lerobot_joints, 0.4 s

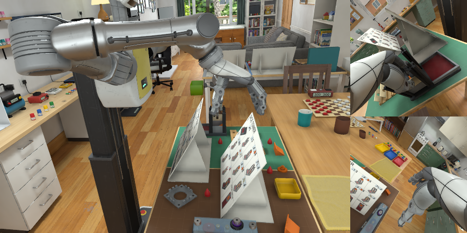R joints 65 110 -58 117 -85 55 -154, 496 -402 490, 0 0 -100, 100 8 0, 104, tips 9 -10 133, 25 112 135, 6 113 135, -11 113 131. L joints 58 83 -100 100 146 -40 -108, 422 428 109, 0 -5 -100, 3 100 -5, 7, tips 17 -38 134, 26 -61 135, 7 -61 135, -11 -47 60. Torso joints 863. Base. Camera 459 -1068 769, -18 90 -40, 98 16 -8
{"right_j1.pos": 65.3, "right_j2.pos": 110.2, "right_j3.pos": -57.7, "right_j4.pos": 117.2, "right_j5.pos": -85.1, "right_j6.pos": 54.7, "right_j7.pos": -154.0, "right_grip.pos": 100, "right_thumb_x.pos": 8.8, "right_thumb_y.pos": -10.0, "right_thumb_z.pos": 133.1, "right_index_x.pos": 24.9, "right_index_y.pos": 112.3, "right_index_z.pos": 134.9, "right_middle_x.pos": 6.5, "right_middle_y.pos": 112.7, "right_middle_z.pos": 135.3, "right_ring_x.pos": -11.4, "right_ring_y.pos": 113.1, "right_ring_z.pos": 131.3, "left_j1.pos": 58.5, "left_j2.pos": 83.4, "left_j3.pos": -100.1, "left_j4.pos": 100.2, "left_j5.pos": 146.1, "left_j6.pos": -39.8, "left_j7.pos": -108.1, "left_grip.pos": 6, "left_thumb_x.pos": 16.6, "left_thumb_y.pos": -38.3, "left_thumb_z.pos": 133.9, "left_index_x.pos": 26.1, "left_index_y.pos": -61.4, "left_index_z.pos": 135.4, "left_middle_x.pos": 7.0, "left_middle_y.pos": -61.0, "left_middle_z.pos": 134.9, "left_ring_x.pos": -10.9, "left_ring_y.pos": -46.8, "left_ring_z.pos": 60.3, "t1.pos": 862.8, "forward.pos": 0.0, "left.pos": 0.0, "turn_left.pos": 0.0}

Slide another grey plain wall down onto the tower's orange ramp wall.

{"right_j1.pos": 65.3, "right_j2.pos": 110.3, "right_j3.pos": -57.7, "right_j4.pos": 117.3, "right_j5.pos": -85.1, "right_j6.pos": 54.7, "right_j7.pos": -154.1, "right_grip.pos": 100, "right_thumb_x.pos": 8.8, "right_thumb_y.pos": -9.9, "right_thumb_z.pos": 133.1, "right_index_x.pos": 24.9, "right_index_y.pos": 112.2, "right_index_z.pos": 134.9, "right_middle_x.pos": 6.5, "right_middle_y.pos": 112.7, "right_middle_z.pos": 135.4, "right_ring_x.pos": -11.4, "right_ring_y.pos": 113.1, "right_ring_z.pos": 131.4, "left_j1.pos": 59.2, "left_j2.pos": 84.4, "left_j3.pos": -100.2, "left_j4.pos": 101.3, "left_j5.pos": 145.6, "left_j6.pos": -40.0, "left_j7.pos": -107.2, "left_grip.pos": 12, "left_thumb_x.pos": 16.8, "left_thumb_y.pos": -37.0, "left_thumb_z.pos": 133.9, "left_index_x.pos": 26.2, "left_index_y.pos": -64.8, "left_index_z.pos": 135.5, "left_middle_x.pos": 7.0, "left_middle_y.pos": -64.8, "left_middle_z.pos": 134.9, "left_ring_x.pos": -10.9, "left_ring_y.pos": -44.7, "left_ring_z.pos": 68.6, "t1.pos": 863.0, "forward.pos": 0.0, "left.pos": 0.0, "turn_left.pos": 0.0}
